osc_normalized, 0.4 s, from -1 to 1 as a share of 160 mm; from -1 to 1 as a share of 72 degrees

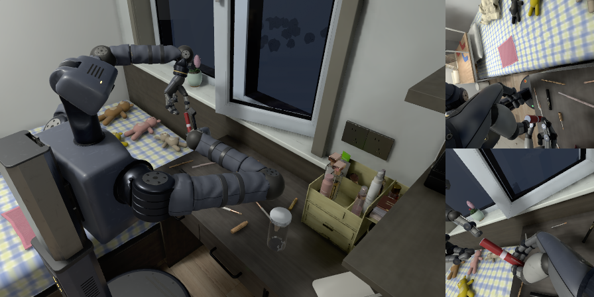R 497 74 209, 11 87 -47, 96 -22 -17, 12, tips 16 31 124, 25 58 126, 6 58 125, -10 43 56, -22 42 51. L 515 147 293, -17 -61 -77, 55 -71 44, 34, tips 15 -23 124, 24 -71 125, 7 -72 125, -10 -40 66, -22 -39 59. Base. Camera -239 -703 880, 63 52 -57, 64 -77 0

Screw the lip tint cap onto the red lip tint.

[0.000, 0.000, 0.000, 0.000, 0.000, 0.000, 1.00, 0.000, 0.000, 0.000, 0.000, 0.000, 0.000, 0.000, 0.000, 0.000, 0.000, 0.000, 0.000, 0.000, 0.000, 0.000, 0.014, -0.127, -0.067, 0.077, 0.039, -0.050, 0.28, 0.000, 0.000, 0.000, 0.000, 0.000, 0.000, 0.000, 0.000, 0.000, 0.000, 0.000, 0.000, 0.000, 0.000, 0.000, 0.000, 0.000, 0.000]
